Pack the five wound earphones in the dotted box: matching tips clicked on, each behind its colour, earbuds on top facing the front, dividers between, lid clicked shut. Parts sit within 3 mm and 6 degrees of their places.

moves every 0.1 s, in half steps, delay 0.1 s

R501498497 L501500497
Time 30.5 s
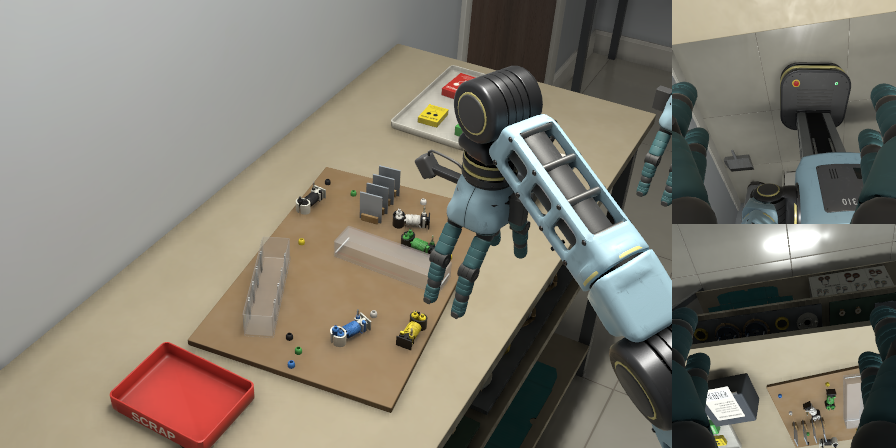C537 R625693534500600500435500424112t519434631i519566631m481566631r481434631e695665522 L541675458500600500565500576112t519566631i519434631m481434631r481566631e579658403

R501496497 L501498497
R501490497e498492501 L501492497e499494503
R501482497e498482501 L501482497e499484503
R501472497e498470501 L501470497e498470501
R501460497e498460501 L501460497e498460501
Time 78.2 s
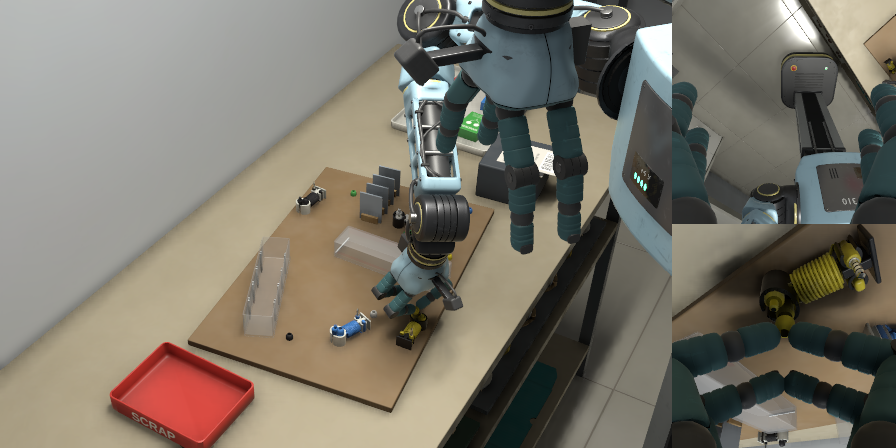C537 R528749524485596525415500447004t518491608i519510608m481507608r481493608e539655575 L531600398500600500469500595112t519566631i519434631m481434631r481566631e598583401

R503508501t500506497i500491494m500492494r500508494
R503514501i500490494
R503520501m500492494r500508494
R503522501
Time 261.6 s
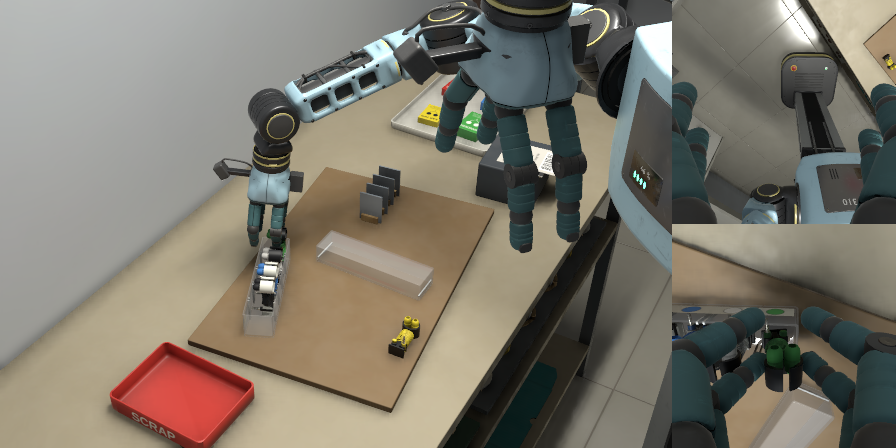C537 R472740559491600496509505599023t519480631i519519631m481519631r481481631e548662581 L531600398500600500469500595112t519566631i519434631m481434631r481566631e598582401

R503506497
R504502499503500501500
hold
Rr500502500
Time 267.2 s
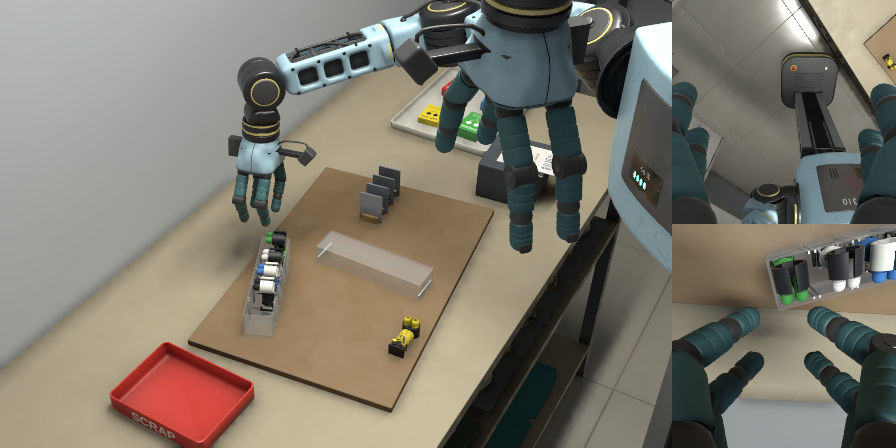C537 R470730562495599487477487404031t519476632i519524631m481523631r481477632e547659581 L531600398500600500469500595112t519566631i519434631m481434631r481566631e598583401

R511496484504396511500e496492499
R514496485502396512500
R516496484502396512500
R518498485502396512500
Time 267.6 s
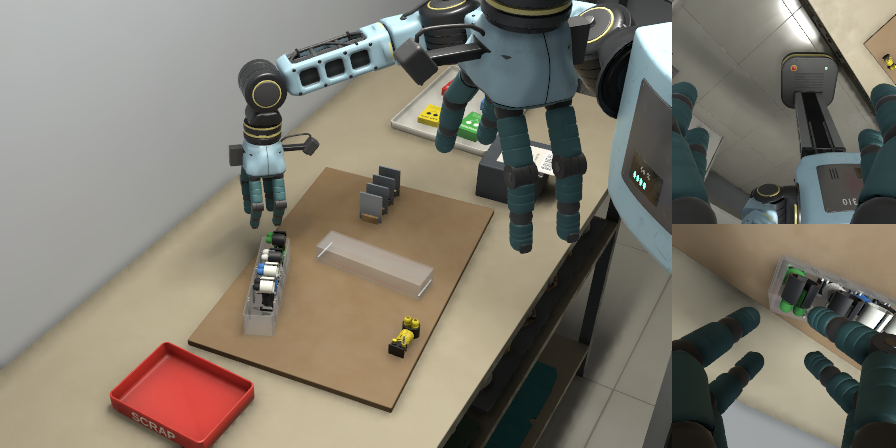C537 R471730559496599487534489407031t519476632i519524631m481523631r481477632e547658581 L531600398500600500469500595112t519566631i519434631m481434631r481566631e598583401

R521496487502396512500
R521496489500396513500
R525496492501396515500
R525500494500402513500
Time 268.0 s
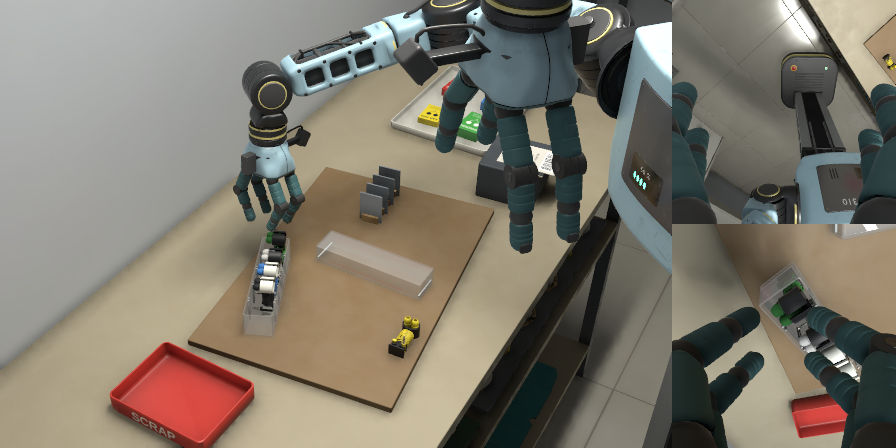C537 R474730558498599486579493440031t519476632i519524631m481523631r481477632e548658583 L531600398500600500469500595112t519566631i519434631m481434631r481566631e598583401

R523504494500410513500
R518508498501432508500
R514510497500452506500
hold
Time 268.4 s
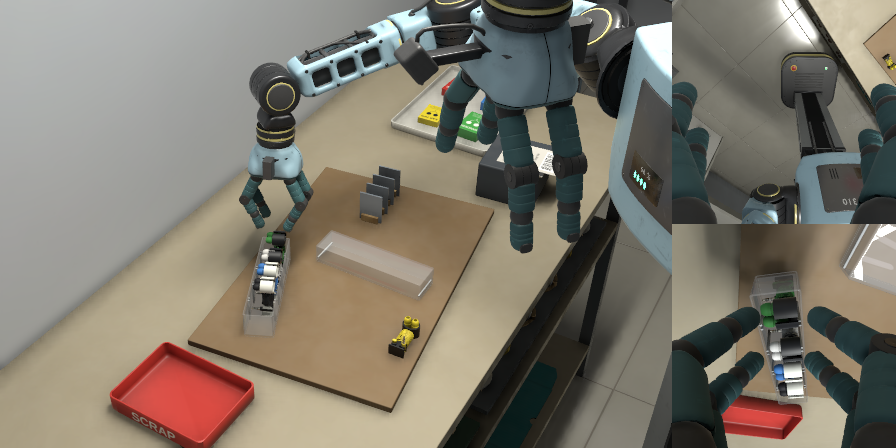C537 R477731557498599485598499482031t519476632i519524631m481523631r481477632e550657584 L531600398500600500469500595112t519566631i519434631m481434631r481566631e598583401

hold
hold
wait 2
Rt500498500i500502500m500502500r500498500
Rt500488503i500512503m500512503r500488503
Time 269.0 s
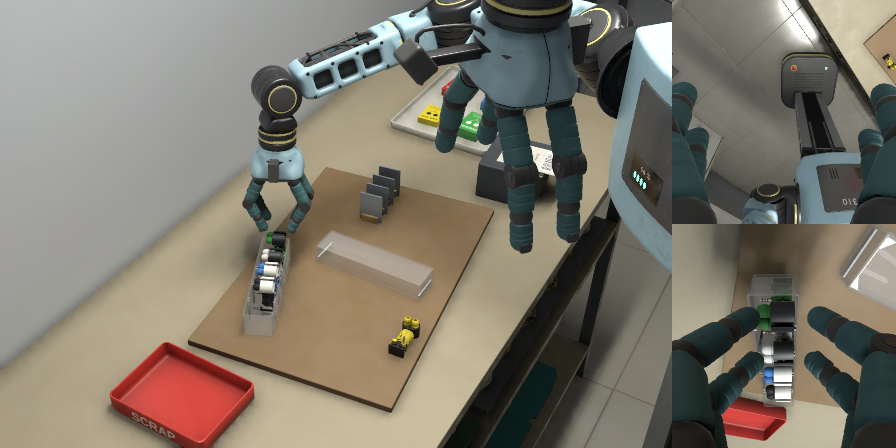C537 R477731557499599484599500489031t519476632i519524631m481523631r481477632e550657585 L531600398500600500469500595112t519566631i519434631m481434631r481566631e598583401

Rt500473503i500527503m500528503r500472503
Rt500464500i500534501m500535501r500463500
Rt500471497i500533497m500533497r500467497
Rt500482496
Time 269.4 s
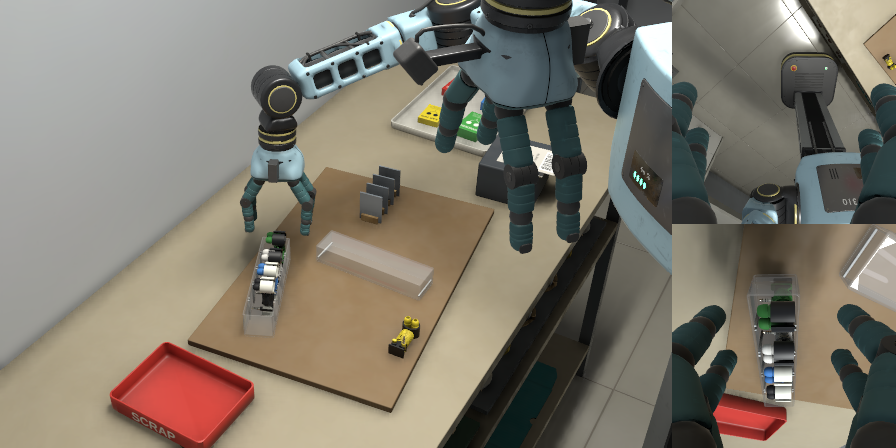C537 R477731557499599484599500489088t519446634i519550635m481550635r481449635e550657585 L531600398500600500469500595112t519566631i519434631m481434631r481566631e598583401

hold
hold
hold
Rt500512500i500488500m500489500r500511500
hold
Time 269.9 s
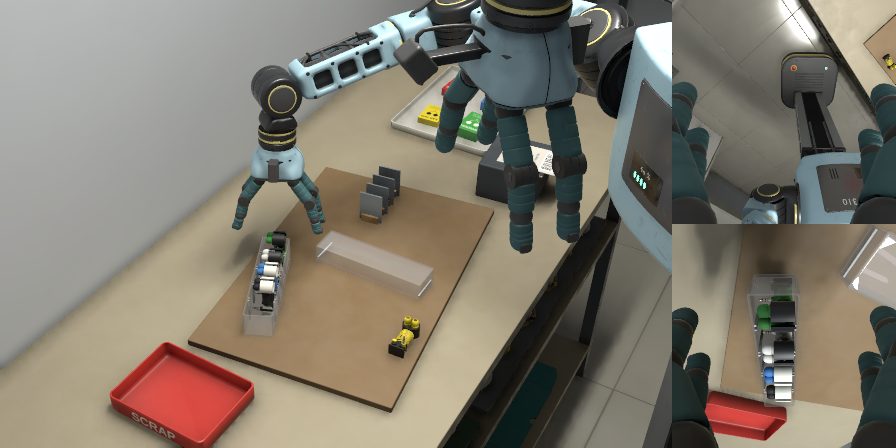C537 R477731557499599484599500489112t519435631i519566631m481566631r481434631e550657585 L531600398500600500469500595112t519566631i519434631m481434631r481566631e598583401

Rt500511500i500488500m500489500r500511500
Rt500511499i500490499m500490499r500510499
Rt500511497i500489499m500490499r500510499
Rt500512492i500489494m500489497r500510498
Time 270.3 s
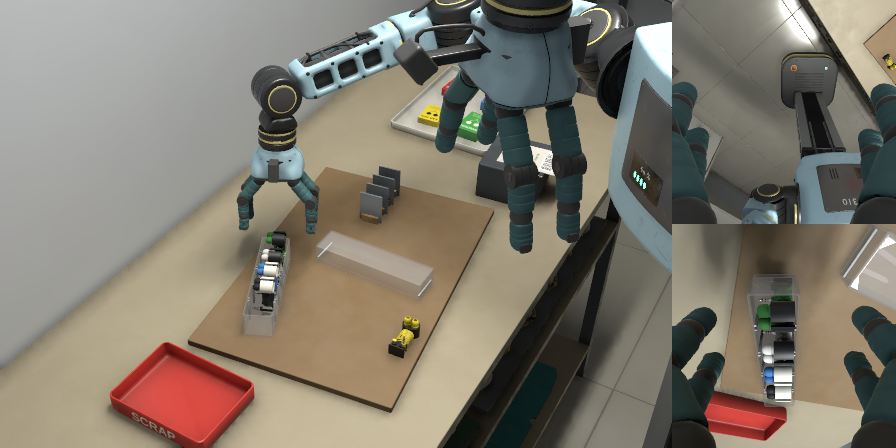C537 R477731557499599484599500489088t519449631i519552631m481553632r481447632e550657585 L531600398500600500469500595112t519566631i519434631m481434631r481566631e598583401

Rt500516484i500487488m500488489r500511490
Rt500515484i500483483m500485484r500514485
Rt500512487i500486485m500485484r500515483
Rt500509492i500489488m500488487r500513486
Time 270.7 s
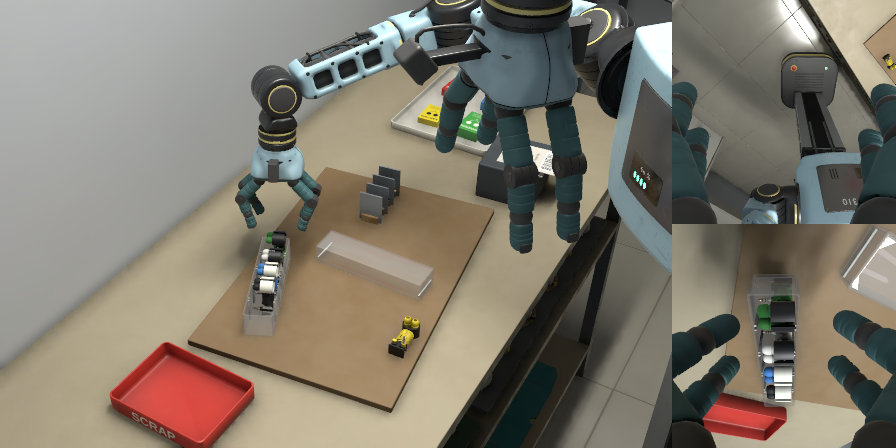C537 R477731557499599484599500489052t519468617i519536622m481538623r481461624e550657585 L531600398500600500469500595112t519566631i519434631m481434631r481566631e598583401

Rt500508495i500492492m500491491r500510490
Rt500502498i500492496m500492495r500509495
Rt500504499i500498498m500493497r500507497
Ri500496499m500497499r500503499
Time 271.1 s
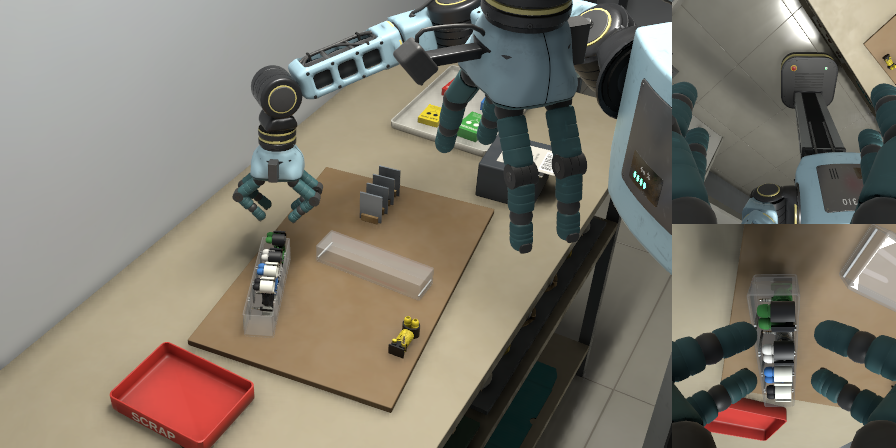C537 R477731557499599484599500489030t519478609i519524610m481525610r481475610e550657585 L531600398500600500469500595112t519566631i519434631m481434631r481566631e598583401

Rt500501500i500499499m500499499r500501499
Rt500502499i500494498m500496498r500505498
Rt500500501i500499500m500499500r500501500
Rt500502499i500497499m500497499r500503499
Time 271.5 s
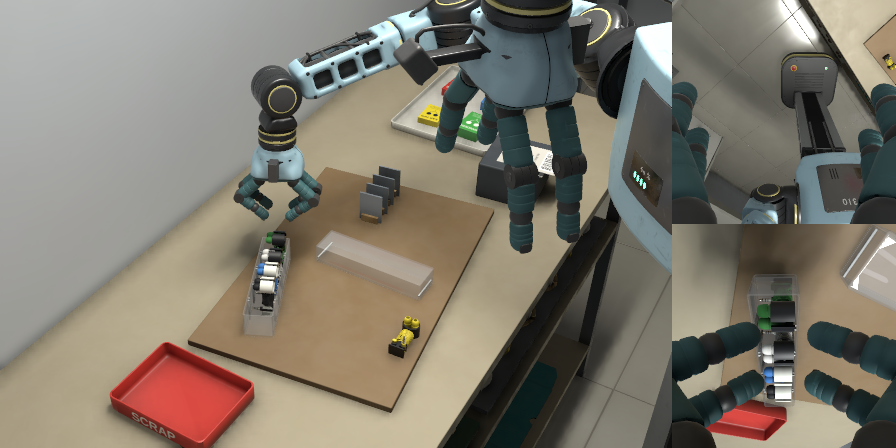C537 R477731557499599484599500489024t519480609i519520608m481520608r481480609e550657585 L531600398500600500469500595112t519566631i519434631m481434631r481566631e598583401

R503500495t500500501i500501501m500500501r500499501
R501500489
R500504481
R499510471
R499518466500498500500
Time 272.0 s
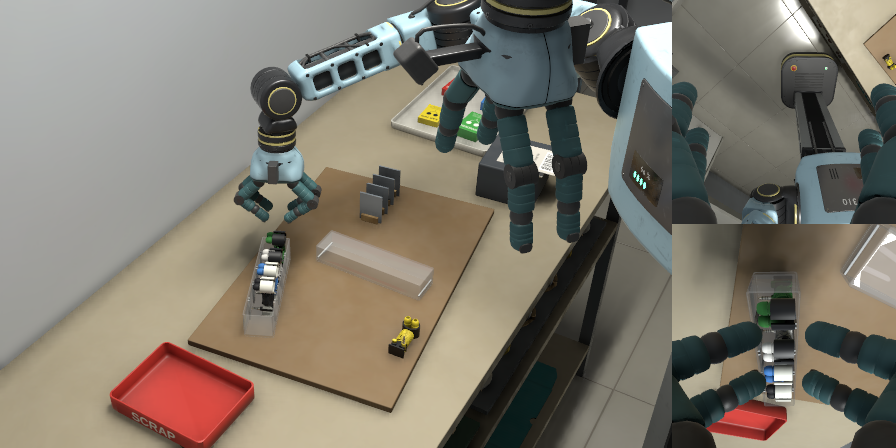C537 R477732556499599484599500489024t519480609i519520609m481520609r481480609e550658584 L531600398500600500469500595112t519566631i519434631m481434631r481566631e598583401

R501528470
R502532480
R503534491
R503530495501500502500
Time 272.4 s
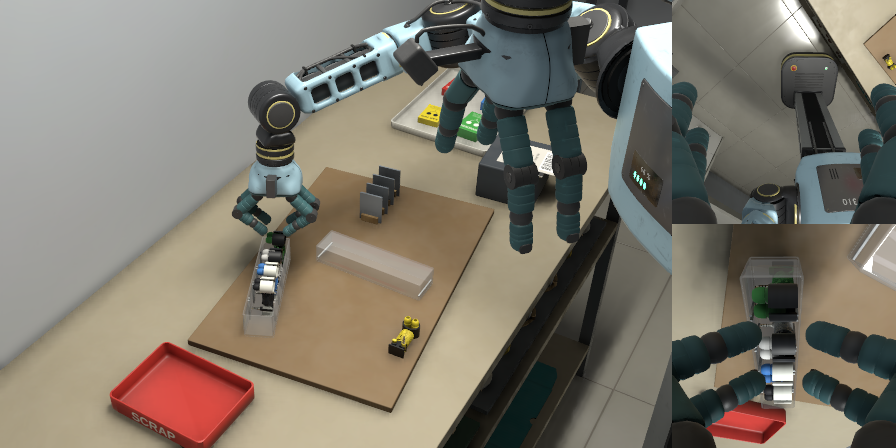C537 R477736551499599484599499490024t519480610i519520609m481520609r481480609e548660582 L531600398500600500469500595112t519566631i519434631m481434631r481566631e598583401

R503522497
R502514499
hold
hold
